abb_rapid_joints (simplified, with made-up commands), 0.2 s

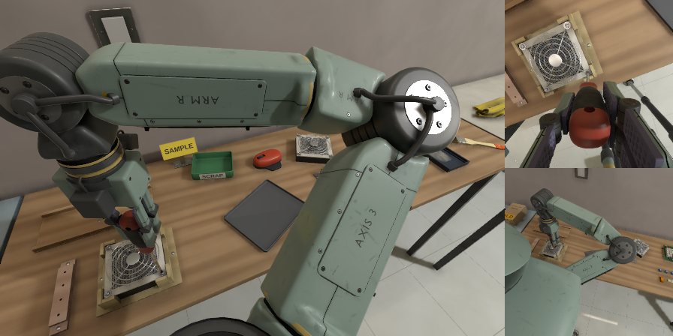R joints 62 113 -55 133 -50 96 101, 489 77 202, 0 1 -100, -35 -94 -1, 31. Torso joints 605. Base. Head -20 44. Camera 233 -28 538, 68 -25 -70, -34 -94 0
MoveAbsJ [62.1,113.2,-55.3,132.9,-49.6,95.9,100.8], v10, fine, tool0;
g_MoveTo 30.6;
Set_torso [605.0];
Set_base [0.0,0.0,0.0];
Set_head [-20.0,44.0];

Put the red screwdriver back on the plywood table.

MoveAbsJ [62.6,114.6,-53.0,129.8,-47.1,99.1,99.5], v150, fine, tool0;
g_MoveTo 21.5;
Set_base [-0.2,0.1,0.0];
